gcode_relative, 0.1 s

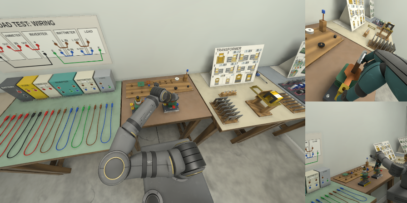R 403 -40 98, 39 0 -92, 0 -100 0, 57, tips 13 -7 104, 13 88 104, 5 37 63. Base. Head -10 52. Camera 14 147 612, 61 -11 -79, -17 -99 0

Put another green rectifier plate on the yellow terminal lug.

G91 G1 X3.1 Y-0.6 Z16.3 A0.0 B0.0 C3.5 S45.2
M100 (index) 0.0 -3.2 -3.6
